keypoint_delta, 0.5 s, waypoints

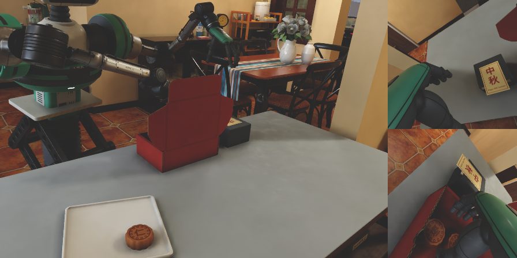R -18 427 1027, 12 98 -13, 78 -1 62, 68, tips 15 5 125, 21 89 126, 4 88 125, -13 89 122, -28 91 108. L 119 227 1267, 0 100 0, -81 0 59, 96, tips 15 12 123, 21 -106 124, 4 -106 125, -13 -107 122, -28 -104 102. Base. Camera 503, 2 38 92, 100 -6 0

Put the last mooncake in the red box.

R429457429496501502500501496t500499500i500501500m500500500r500500500l500500500 L500500500 B500500500
